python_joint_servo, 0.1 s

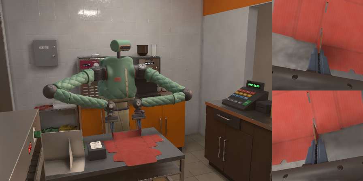R joints 78 55 -109 133 46 -74 91, 560 -198 76, 30 -1 -95, -4 -100 0, 2. L joints 63 38 -93 128 43 -88 89, 568 41 76, 31 -1 -95, -4 -100 0, 2. Torso joints 845. Base. Camera 2336 -551 775, -93 30 -19, 31 95 -2
right.servo_j([1.359, 0.954, -1.909, 2.326, 0.794, -1.288, 1.587])
right.gripper.move(0.002)
left.servo_j([1.104, 0.660, -1.615, 2.233, 0.753, -1.533, 1.557])
left.gripper.move(0.002)
torso.move(0.845)
base.move(0.000, 0.000, 0.000)

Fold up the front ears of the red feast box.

right.servo_j([1.371, 0.941, -1.898, 2.296, 0.890, -1.282, 1.547])
right.gripper.move(0.000)
left.servo_j([1.109, 0.661, -1.596, 2.207, 0.836, -1.526, 1.525])
left.gripper.move(0.000)
